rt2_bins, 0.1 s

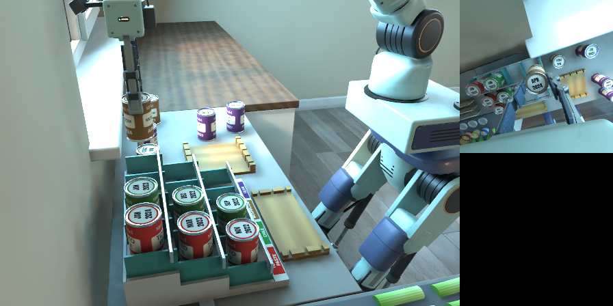R 649 58 1032, 0 0 -100, -6 -100 0, 53. Base. Camera 635 792 1299, -20 -85 -48, -97 23 0

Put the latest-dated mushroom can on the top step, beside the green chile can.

0 128 145 129 128 129 125 181 128 128 128
